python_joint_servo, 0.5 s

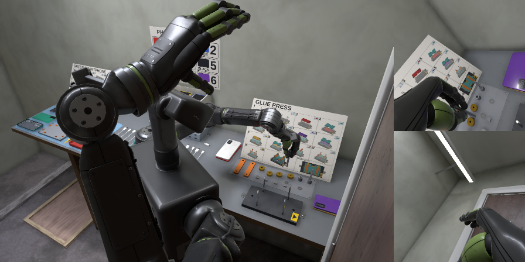R joints 51 140 51 91 -55 73 -139, 56 -198 770, 91 15 -39, 39 4 92, 96, tips 15 -12 123, 21 106 124, 4 106 125, -13 107 122, -28 104 102. L joints 81 25 -71 97 48 -91 64, 553 58 185, 1 0 -100, -100 2 -1, 0, tips 15 -41 125, 24 -55 125, 6 -55 126, -10 -41 62, -21 -39 57. Torso joints 445. Base. Camera -182 -570 920, 38 74 -55, 87 -48 -4
right.servo_j([0.899, 2.436, 0.897, 1.596, -0.964, 1.282, -2.434])
right.gripper.move(0.096)
right.move_thumb(0.015, -0.012, 0.123)
right.move_index(0.021, 0.106, 0.124)
right.move_middle(0.004, 0.106, 0.125)
right.move_ring(-0.013, 0.107, 0.122)
right.move_little(-0.028, 0.104, 0.102)
left.servo_j([1.406, 0.429, -1.238, 1.700, 0.844, -1.586, 1.119])
left.gripper.move(0.000)
left.move_thumb(0.015, -0.041, 0.125)
left.move_index(0.024, -0.055, 0.125)
left.move_middle(0.006, -0.055, 0.126)
left.move_ring(-0.010, -0.041, 0.062)
left.move_little(-0.021, -0.039, 0.057)
torso.move(0.445)
base.move(0.000, 0.000, 0.000)

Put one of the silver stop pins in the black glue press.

right.servo_j([0.895, 2.440, 0.897, 1.587, -0.963, 1.283, -2.439])
left.servo_j([1.360, 0.692, -1.174, 2.057, 1.143, -1.367, 0.671])
left.move_thumb(0.015, -0.043, 0.124)
left.move_index(0.024, -0.054, 0.125)
left.move_middle(0.006, -0.052, 0.125)
left.move_little(-0.021, -0.039, 0.056)
torso.move(0.443)
